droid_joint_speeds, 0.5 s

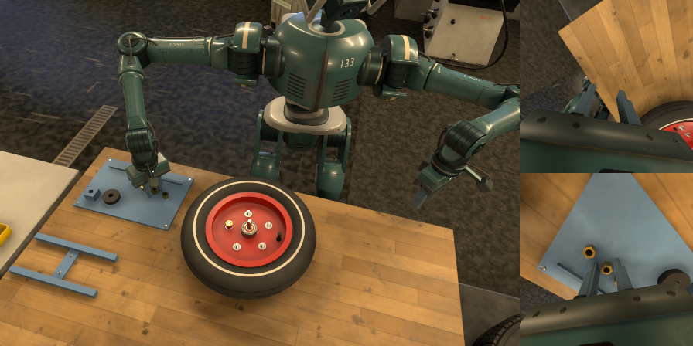R joints 96 90 -114 109 -96 73 -24, 343 -459 20, 0 1 -100, 69 -72 -1, 26. L joints 101 61 -88 111 -81 98 90, 418 269 195, 0 -1 -100, 63 -78 1, 39. Torso joints 399. Base. Camera 981 -126 894, -65 -2 -76, -8 100 5

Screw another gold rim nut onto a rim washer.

[0.00, 0.00, 0.00, 0.00, 0.00, 0.00, 0.00, 1.00, 0.00, 0.00, 0.00, 0.00, 0.00, 0.00, 0.00, 0.65, 0.000, 0.000, 0.000, 0.000]
